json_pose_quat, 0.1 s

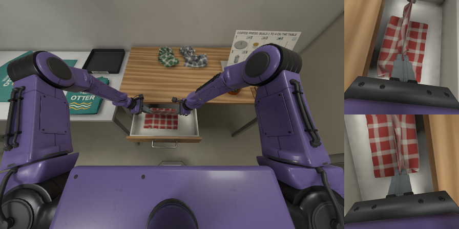R 492 -36 844, 15 41 -90, 99 -1 16, 3. L 495 155 848, 6 -63 -77, -100 0 -7, 3. Base. Head 0 62. Camera 114 0 1523, 47 0 -88, 0 -100 0
{"right": {"position": [0.492, -0.036, 0.844], "rotation": [0.092, -0.681, -0.698, -0.201], "gripper": 0.003}, "left": {"position": [0.495, 0.155, 0.848], "rotation": [0.213, 0.658, -0.674, 0.260], "gripper": 0.003}, "base": [0.000, 0.000, 0.000], "head": [0.001, 1.083]}

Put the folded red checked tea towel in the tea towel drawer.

{"right": {"position": [0.477, -0.036, 0.828], "rotation": [0.086, -0.682, -0.700, -0.195], "gripper": 0.000}, "left": {"position": [0.481, 0.161, 0.832], "rotation": [0.202, 0.662, -0.678, 0.248], "gripper": 0.000}}
